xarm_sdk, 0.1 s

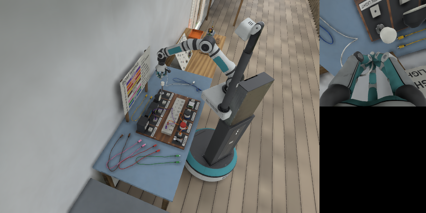R 583 353 973, -1 1 -100, 60 80 0, 1, tips 0 -7 144, 8 -2 145, 5 7 144, -5 7 145, -9 -3 145. Base. Camera -632 1113 2196, 55 -35 -76, -49 -87 4
arm.set_servo_cartesian([582.7, 353.0, 972.9, 180.0, -0.9, 143.1])
arm.set_gripper_position(4)
arm.move_thumb(0.0, -7.5, 143.9)
arm.move_index(7.8, -2.3, 144.6)
arm.move_middle(4.8, 7.2, 144.4)
arm.move_ring(-5.4, 7.3, 144.8)
arm.move_little(-8.8, -2.8, 144.6)
base.move(0.0, 0.0, 0.0)

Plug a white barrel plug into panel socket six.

arm.set_servo_cartesian([582.2, 353.5, 985.4, 179.1, -0.8, 142.6])
arm.set_gripper_position(191)
arm.move_thumb(0.0, 18.4, 122.0)
arm.move_index(-29.2, 9.7, 106.6)
arm.move_middle(-17.2, -23.8, 107.3)
arm.move_ring(17.6, -23.7, 106.7)
arm.move_little(27.2, 9.2, 107.6)
base.move(0.0, -0.1, 0.0)
